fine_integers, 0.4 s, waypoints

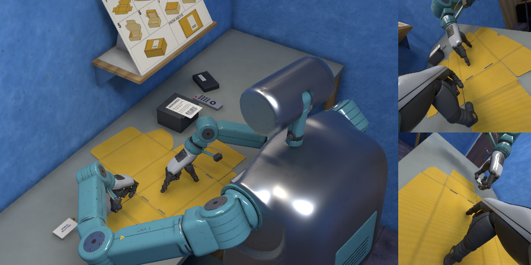R 470 -6 862, 1 1 -100, 37 93 1, 74, tips 15 -15 122, 15 105 124, 6 43 74. L 510 187 895, -1 2 -100, -22 98 2, 25, tips 17 -18 106, 17 -73 107, 6 -44 75. Base. Camera -431 811 2138, 53 -54 -65, -71 -70 -1
47015,-598,86207,5925,30806,142,7395,1474,-1486,12206,1526,10495,12397,623,4322,7438,50962,18662,89493,3478,-31188,-382,2523,1660,-1811,10644,1656,-7301,10716,607,-4367,7471,0,0,0

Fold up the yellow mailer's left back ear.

46901,-809,85160,5930,30861,90,5858,1574,-986,12406,1522,10698,12295,625,4321,7426,53838,18280,88660,2410,-31304,-604,1134,1653,-3064,10405,1802,-6150,10374,608,-4371,7148,-3,7,-1
